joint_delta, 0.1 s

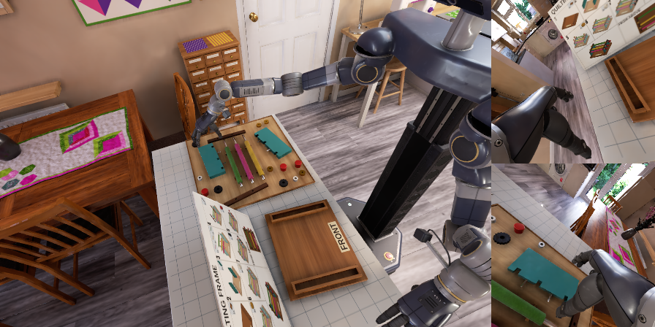R joints 43 67 -54 48 55 -62 -10, 676 -401 970, -1 1 -100, 100 5 -1, 93, tips 15 -7 124, 23 100 125, 6 100 125, -10 40 66, -22 39 60. L joints 83 27 -42 117 35 -98 -12, 383 418 991, 0 0 -100, -99 -17 0, 96, tips 15 12 123, 23 -106 124, 6 -106 125, -10 -40 66, -22 -39 60. Torso joints 629. Base. Camera 710 421 1715, -14 -64 -76, -94 33 -10

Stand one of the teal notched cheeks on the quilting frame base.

R456510520380523559425499t500500500i500500500m500500500r500500500l500500500 L501500500500500500500500t500500500i499500500m500500500r500500500l500500500 B500500500
